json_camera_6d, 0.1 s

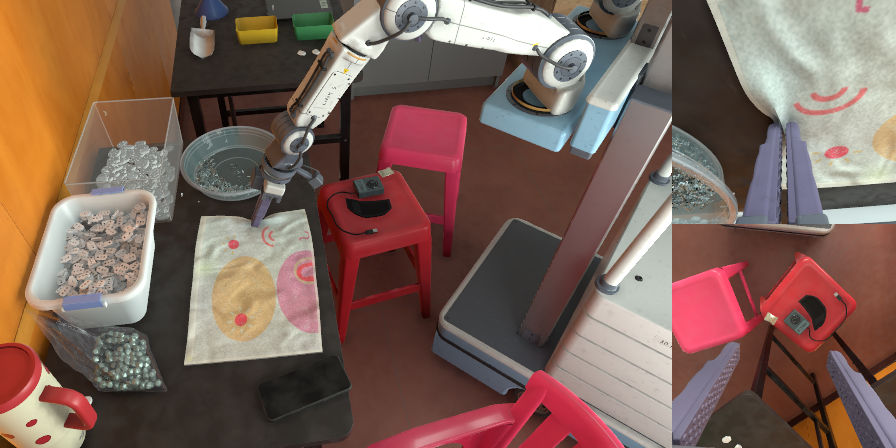R 216 -459 1233, 0 68 74, -60 59 -54, 80. L -171 -10 1133, -38 66 65, 11 73 -67, 3. Camera 844, 0 -68 -74
{"right": {"position": [0.216, -0.459, 1.233], "rotation": [0.801, 0.441, -0.406, -0.599, 0.589, -0.542], "gripper": 0.080}, "left": {"position": [-0.171, -0.010, 1.133], "rotation": [0.921, 0.184, 0.344, 0.105, 0.732, -0.673], "gripper": 0.003}}

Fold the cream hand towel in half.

{"right": {"position": [0.216, -0.459, 1.233], "rotation": [0.801, 0.441, -0.406, -0.599, 0.590, -0.542], "gripper": 0.080}, "left": {"position": [-0.170, -0.005, 1.132], "rotation": [0.923, 0.177, 0.341, 0.108, 0.732, -0.673], "gripper": 0.003}}
